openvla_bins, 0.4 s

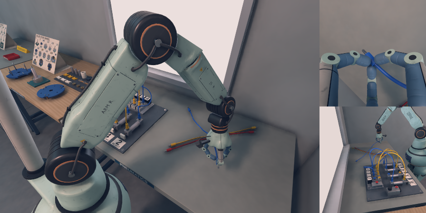R 237 221 691, 10 91 40, 13 -41 90, 10, tips 0 -13 129, 13 5 131, -12 5 132. Base. Camera 693, -1 -80 -60

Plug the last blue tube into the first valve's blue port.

117 96 115 171 167 127 0 128 131 126 128 127 128 128 127 129 128 128 128
